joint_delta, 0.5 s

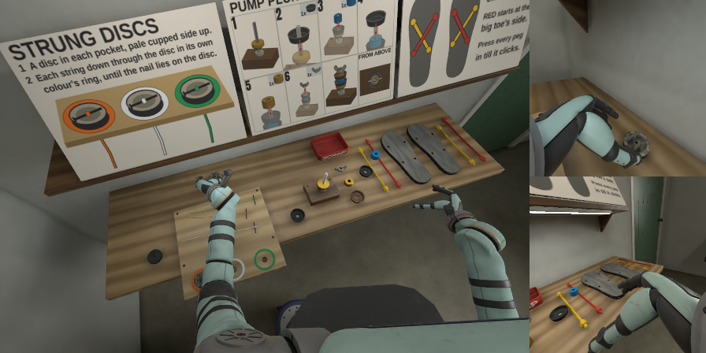R joints -14 7 2 124 15 -57 88, 418 -289 105, 63 44 -64, 57 -82 1, 81, tips 13 -10 103, 18 89 104, 3 90 105. L joints 20 18 -3 69 -17 -53 141, 588 406 25, 77 -9 -64, -11 -99 0, 42, tips 13 -2 105, 13 -77 105, 5 -37 62. Torso joints 322. Base. Camera 80 192 802, 54 1 -84, -5 -100 -4

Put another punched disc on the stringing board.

R499500500502500500500500t500500500i500500500m500500500 L576488487332414579566501t500500500i500500500m500500499 B500500500
